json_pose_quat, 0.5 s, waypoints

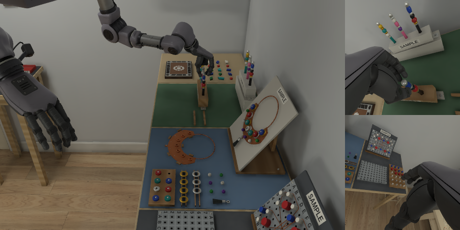R 430 -399 373, 0 0 -100, 100 0 0, 96, tips 15 -12 123, 26 105 124, 5 106 125, -16 106 122, -40 102 103. L 429 430 158, 0 -2 -100, -58 -82 1, 22, tips 15 -29 124, 22 -65 125, 5 -65 125, -11 -40 66, -27 -38 59. Base. Camera 942 -742 777, -42 72 -55, 87 49 -1
{"right": {"position": [0.430, -0.399, 0.373], "rotation": [0.001, 0.707, 0.707, 0.000], "gripper": 0.096, "thumb": [0.015, -0.012, 0.123], "index": [0.026, 0.105, 0.124], "middle": [0.005, 0.106, 0.125], "ring": [-0.016, 0.106, 0.122], "little": [-0.040, 0.102, 0.103]}, "left": {"position": [0.429, 0.430, 0.158], "rotation": [0.007, 0.953, -0.302, 0.003], "gripper": 0.022, "thumb": [0.015, -0.029, 0.124], "index": [0.022, -0.065, 0.125], "middle": [0.005, -0.065, 0.125], "ring": [-0.011, -0.040, 0.066], "little": [-0.027, -0.038, 0.059]}, "base": [0.000, 0.000, 0.000]}

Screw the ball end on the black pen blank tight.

{"right": {"rotation": [0.000, 0.707, 0.707, 0.000]}, "left": {"position": [0.431, 0.431, 0.158], "rotation": [0.003, 0.979, 0.205, -0.001], "index": [0.022, -0.066, 0.125]}}
